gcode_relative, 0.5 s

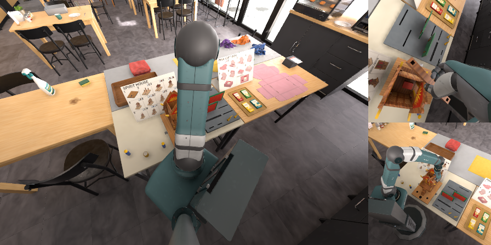R 334 -331 291, 38 50 -78, -63 -48 -61, 8, tips 18 51 119, 23 72 99, 5 74 104. Base. Head -51 58. Camera -16 120 864, 34 -41 -85, -77 -63 0

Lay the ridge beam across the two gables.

G91 G1 X51.2 Y49.0 Z28.7 A0.6 B-1.6 C21.9 S0.0
